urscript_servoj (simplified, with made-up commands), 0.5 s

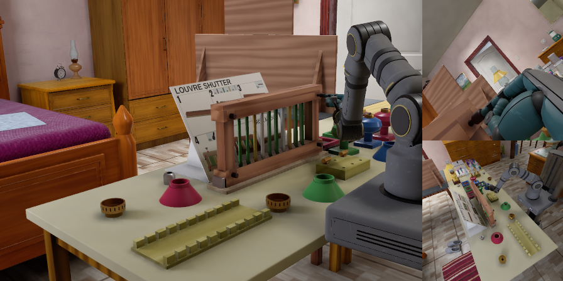R joints 33 49 -11 104 12 -76 85, 492 -409 209, 96 -24 12, -27 -93 26, 0, tips 17 37 68, 14 43 106, 5 36 62. Torso joints 520. Base. Camera -262 1007 479, 64 -72 -25, -75 -66 -3
servoj([0.5841, 0.8618, -0.1989, 1.8211, 0.2139, -1.3323, 1.4839])
rq_move(255)
set_thumb([0.017, 0.037, 0.068])
set_index([0.014, 0.043, 0.106])
set_middle([0.005, 0.036, 0.062])
set_torso([0.520])
set_base([0.000, 0.000, 0.0000])

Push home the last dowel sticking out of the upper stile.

servoj([0.5666, 0.8944, -0.1799, 1.7433, 0.2370, -1.2879, 1.4492])
set_thumb([0.018, 0.037, 0.067])
set_index([0.015, 0.035, 0.103])
set_middle([0.005, 0.036, 0.063])
set_base([0.000, 0.000, 0.0001])
